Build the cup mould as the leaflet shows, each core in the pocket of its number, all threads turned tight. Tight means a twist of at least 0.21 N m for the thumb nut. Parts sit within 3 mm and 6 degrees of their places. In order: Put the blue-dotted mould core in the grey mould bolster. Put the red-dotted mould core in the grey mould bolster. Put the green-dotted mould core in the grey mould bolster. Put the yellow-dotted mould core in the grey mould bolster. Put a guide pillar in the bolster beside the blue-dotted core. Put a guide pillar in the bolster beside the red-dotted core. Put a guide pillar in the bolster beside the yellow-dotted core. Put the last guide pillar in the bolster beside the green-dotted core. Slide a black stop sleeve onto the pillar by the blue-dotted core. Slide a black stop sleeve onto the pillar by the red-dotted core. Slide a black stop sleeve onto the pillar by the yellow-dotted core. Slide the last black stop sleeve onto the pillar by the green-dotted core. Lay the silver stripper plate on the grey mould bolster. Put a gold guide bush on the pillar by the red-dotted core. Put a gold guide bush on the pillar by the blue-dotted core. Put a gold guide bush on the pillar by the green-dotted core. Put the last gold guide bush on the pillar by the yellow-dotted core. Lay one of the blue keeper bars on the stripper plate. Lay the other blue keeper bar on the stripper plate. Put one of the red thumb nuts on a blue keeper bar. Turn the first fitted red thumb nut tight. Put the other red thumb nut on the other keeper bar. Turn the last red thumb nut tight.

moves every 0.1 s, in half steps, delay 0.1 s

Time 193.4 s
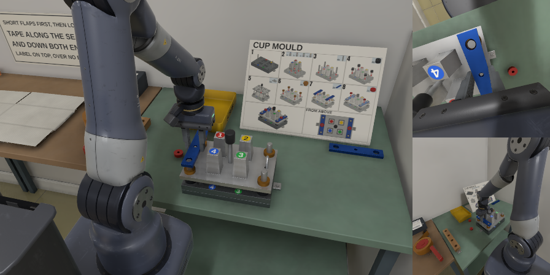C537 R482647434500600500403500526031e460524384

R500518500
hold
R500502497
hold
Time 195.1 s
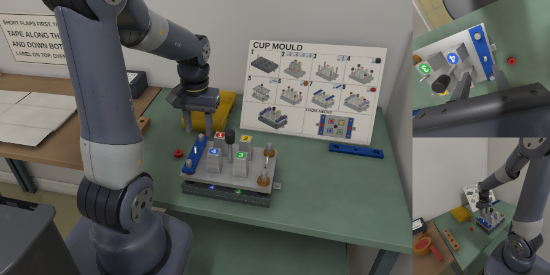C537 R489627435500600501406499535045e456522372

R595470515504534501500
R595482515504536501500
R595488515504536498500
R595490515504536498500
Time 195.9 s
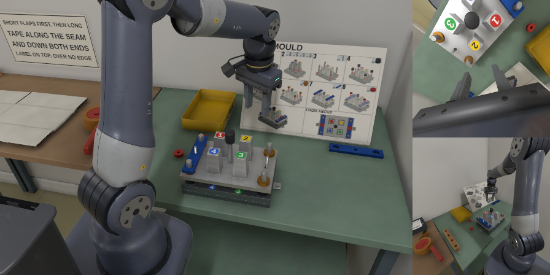C537 R530620442501600507436496577045e475528385

R594516513504536498500
R595522515506534497500
R594530513506534497500
R594538513506536497500
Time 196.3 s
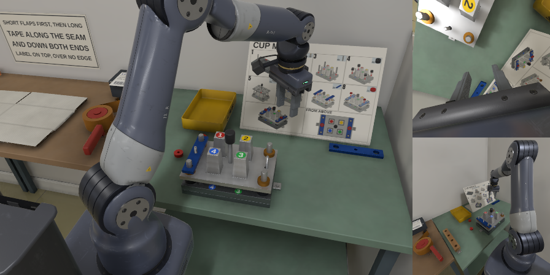C537 R550624445504599510459493591045e489535391

R594544513504534496500
R591550513504534496500
R590556512504534496500
R587558512504532496500
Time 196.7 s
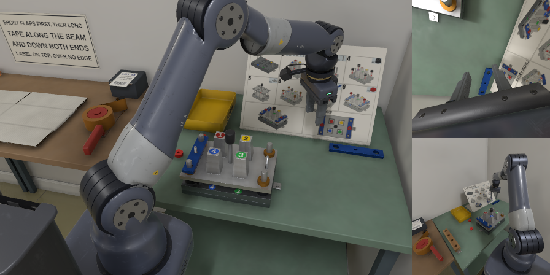C537 R571634449508599511484491598045e503547397

R588558513503532497500
R587556512503532497500
R585556511504532496500
R585556511504532496500
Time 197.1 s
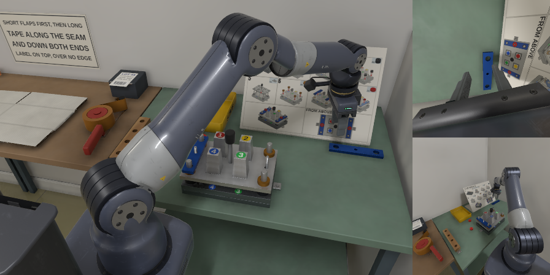C537 R590647452512599510508489599045e517565403

R575554510504528496500
R556550508503520497500
R533538506501512496500
R513522501500506497500
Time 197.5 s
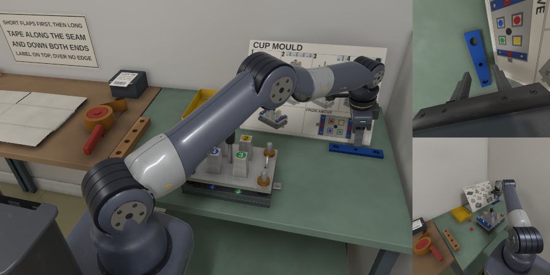C537 R605659454516598509526487596045e525584405

R503510500
hold
hold
hold
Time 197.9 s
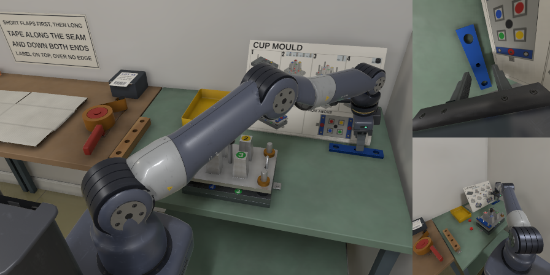C537 R606661454517598509527487595045e525586406

hold
hold
R494496497
hold
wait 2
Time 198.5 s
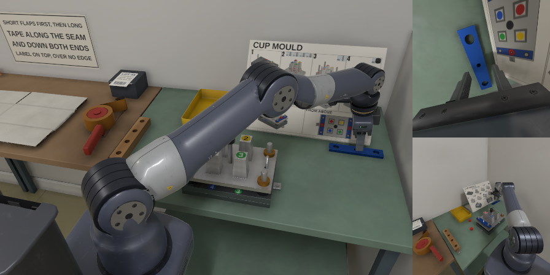C537 R605661454517598509527487595045e525584406

R499510499
R496522499
R496526499
R496524499
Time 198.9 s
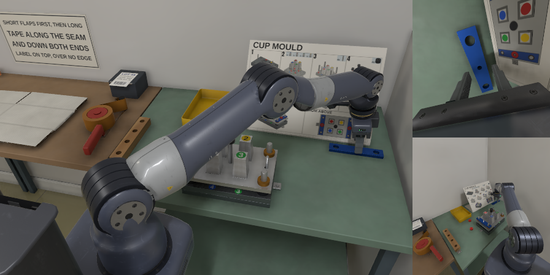C537 R605665454517598509527487595045e525586406

R497518497
R499510499
R499504499
R499500499
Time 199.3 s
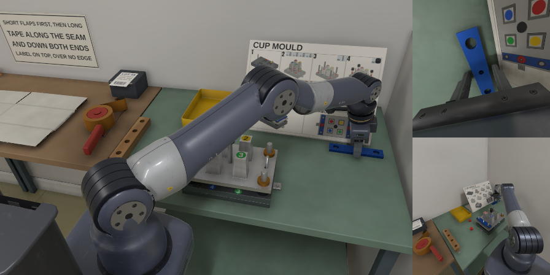C537 R605668454517598509527487595045e526587406

hold
R499498499501498499460
R499498499501500499460
R499498499500500500460
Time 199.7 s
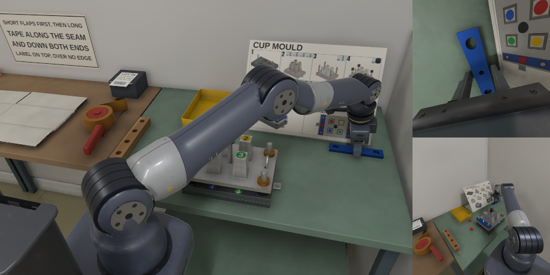C537 R605668454517598509527486595032e526586406

hold
hold
hold
R494480497500498500500
R486462495500492500500
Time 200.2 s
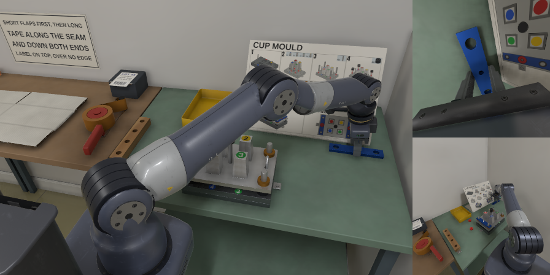C537 R605667453517598509526487596031e525586406

R460452485500476500500
R431452472500458500500
R412452462501448501500
R406460460501446501500
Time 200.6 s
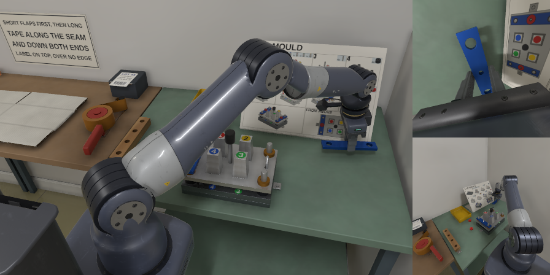C537 R592657448514598514500486599031e518565401

R405464461499444501500
R407462463499444501500
R407462463499444501500
R406462460499442501500
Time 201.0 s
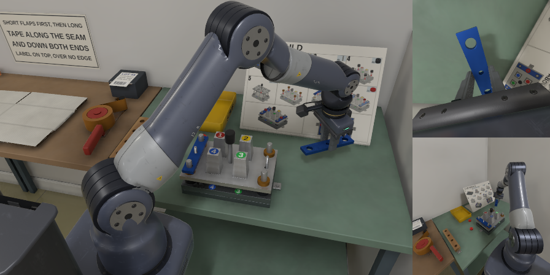C537 R572650440508598518459486590031e506547393

R408464461499444501500
R408464461499444501500
R405464461499444501500
R405462461500444503500
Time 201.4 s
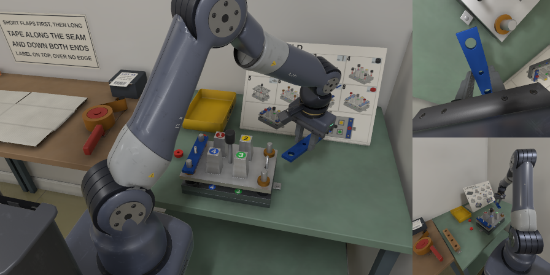C537 R552642431500598519426487566031e493535386

R406462460500442503500
R411466461500444500500
R427480470500456500500
R445492477499466501500
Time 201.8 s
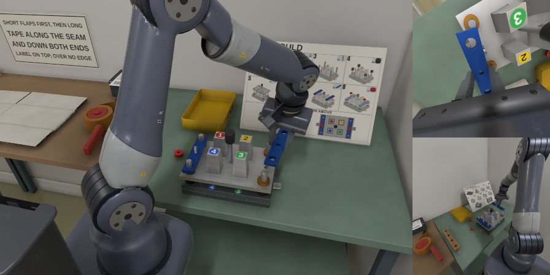C537 R534636424493598518406487533031e480528379

R471504487499482501500
R490510496499494501500
R499508499
R500502500
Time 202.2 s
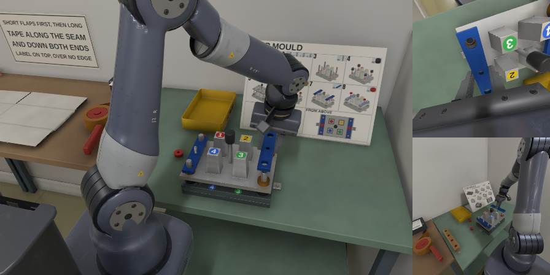C537 R530637422491598516404487524031e479527378

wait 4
R501500499
hold
R500500500
hold
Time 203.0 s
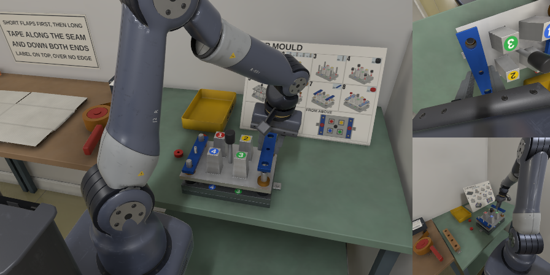C537 R530638422491598516404487525031e479527378

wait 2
R501508499503500500500
R500518497
R500520497
R499516499
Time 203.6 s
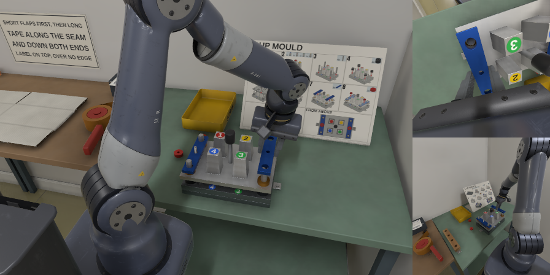C537 R530641422491598518404486524031e481528379

R500512500
R500510500
hold
R499500499
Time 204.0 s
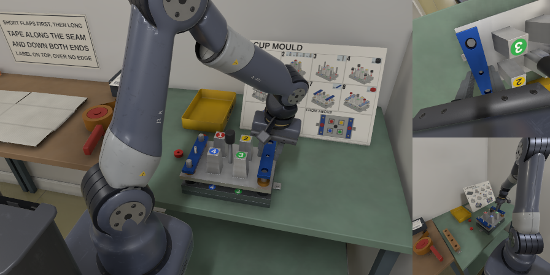C537 R531643422491598518404486524031e482529380

hold
hold
R500514500
R499528499
R499528499
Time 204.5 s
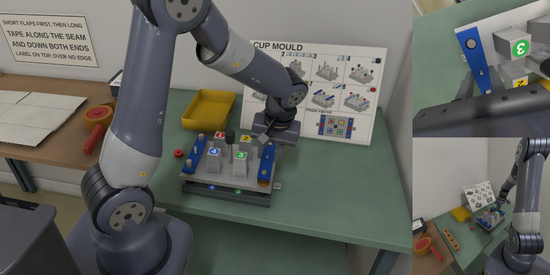C537 R530646422491598518404487524031e484530381

R500518497
R499508499
R500502500
hold
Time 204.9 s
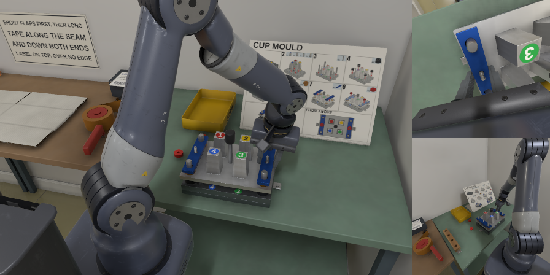C537 R530649422491598518404487524031e486530382

hold
R500502500500500500510
hold
hold
hold
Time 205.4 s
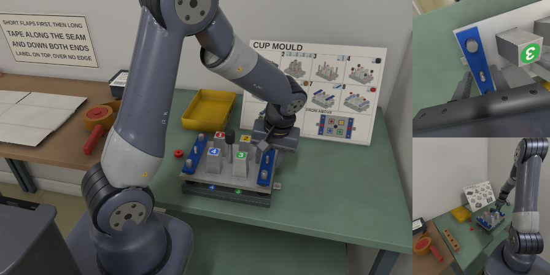C537 R531649422491598518404487524041e486531382

R499488499
R499470499
R497444503499498499500
R492418509499496499500
R478414524499490499504
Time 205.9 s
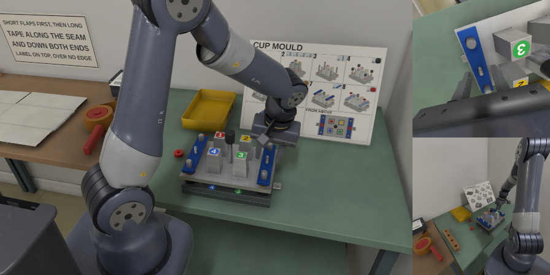C537 R530640422491598517404487524041e479527378

R461426545497482497500
R447448566494474497500
R441470573493470496500
R437492578494468495500
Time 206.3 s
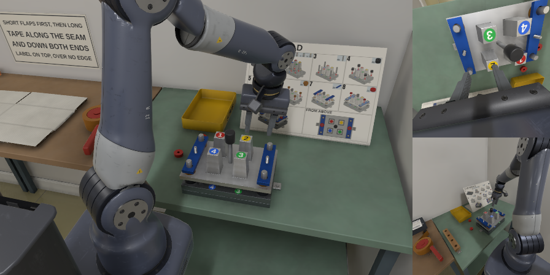C537 R521626433491599512401490509045e470525379

R435514576496468496500
R435530576496468496500
R439540575497470494500
R442542572497472494500
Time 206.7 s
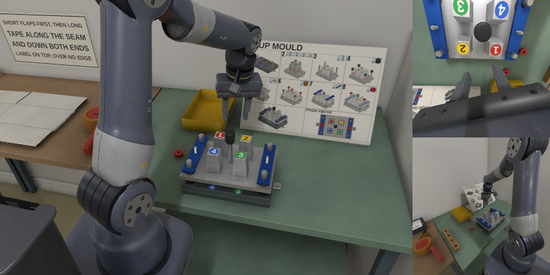C537 R507630449493600506401494486045e469527389

R441542573497470494500
R439544572495470493500
R441546570497472494500
R446556564497474494500
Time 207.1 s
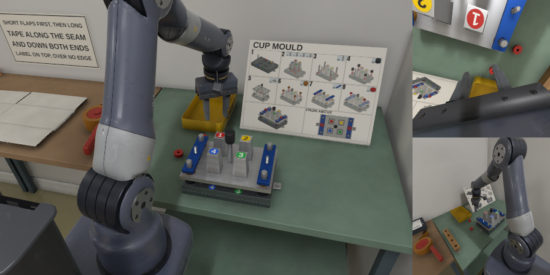C537 R494640465497600501407498464045e468533403

R457570553498478496500
R470574538500484497500
R485568519501492499500
R495552506500496500500
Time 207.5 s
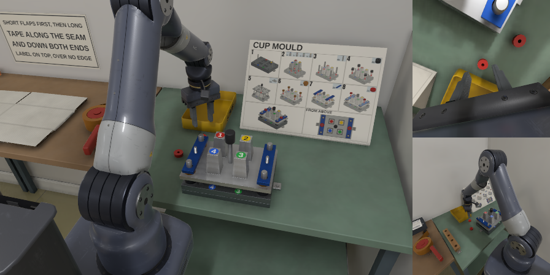C537 R485655476500600500413500451045e467541416

R499530499
R499514499
R500504497
hold
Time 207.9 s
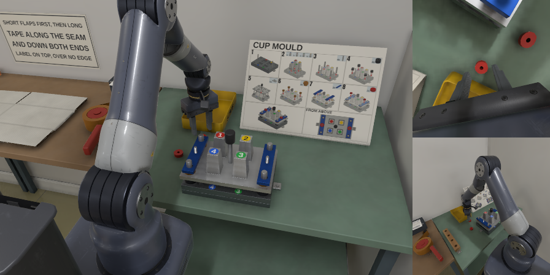C537 R485661476500600499413500450045e468543419

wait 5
R500498497
hold
R501498499
R501498499
R501500499
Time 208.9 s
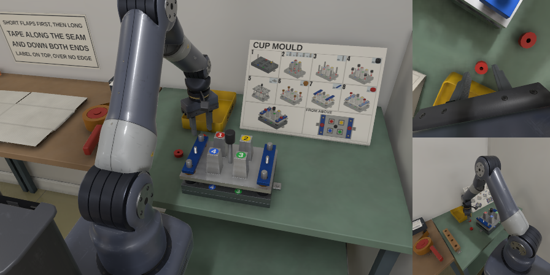C537 R485661476500600499413500450045e468543418

R500512497
R499524499503500500500
R499530499
R501528499
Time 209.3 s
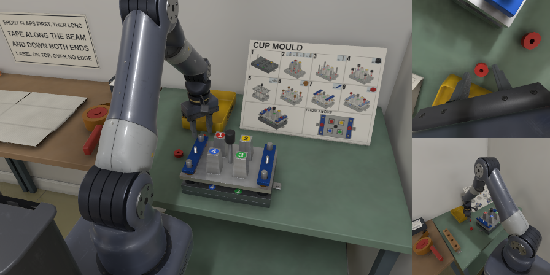C537 R485665476500600500413500450045e468545420

R501520499
R500512497
R500504497
hold
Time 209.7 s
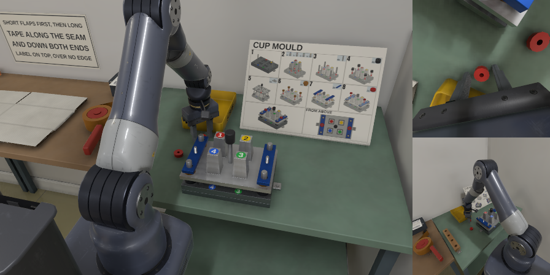C537 R485669476500600500413500450045e469547422

hold
R500498500500500500473
hold
hold
R500500497
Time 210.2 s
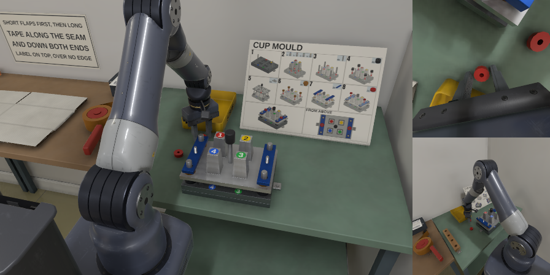C537 R485669476500600500413500450029e469547422

hold
hold
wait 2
R500480497
R500460497
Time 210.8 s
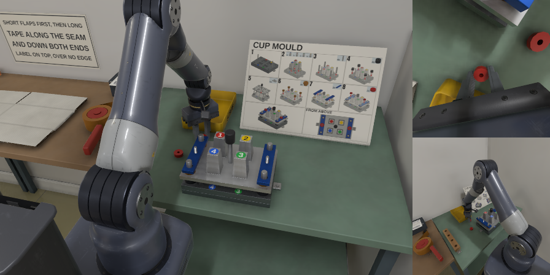C537 R485668476500600500413500450028e469546421

R501442496500498500500
R500434492
R499428477500492500500
R497426459500486500500
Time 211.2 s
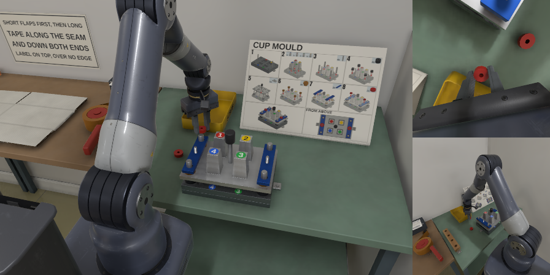C537 R485656475500600501414500449028e466539413

R493434437500478500500
R491442418500472500500
R492446408500468500500
R490448404497466500500
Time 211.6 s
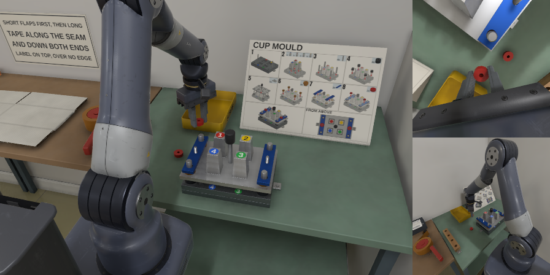C537 R483642460500600501424501435028e462528395

R490450404497466500500
R491454407500466500500
R494466421500472500500
R495484441499480501500
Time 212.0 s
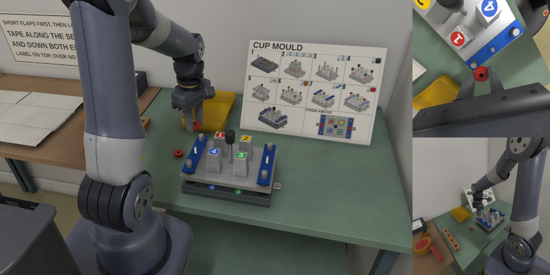C537 R481632440500600502443501418028e456522375

R497500468497488500500
R500510489
R500508497500498500500
hold
